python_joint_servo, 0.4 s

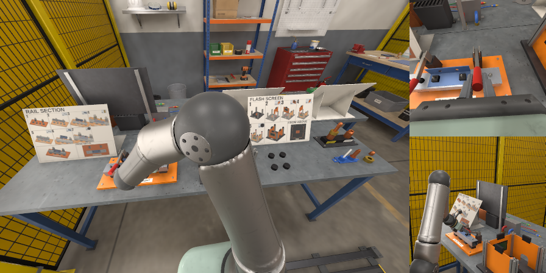R joints -36 20 20 122 91 -46 127, 458 328 137, 77 -2 -64, -3 -100 0, 18. Torso joints 460. Base. Camera 15 138 659, 74 -10 -67, -14 -99 0
arm.servo_j([-0.628, 0.354, 0.350, 2.134, 1.591, -0.797, 2.214])
arm.gripper.move(0.018)
torso.move(0.460)
base.move(0.000, 0.000, 0.000)

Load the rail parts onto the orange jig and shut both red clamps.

arm.servo_j([-0.646, 0.417, 0.341, 2.161, 1.502, -0.805, 2.333])
arm.gripper.move(0.015)
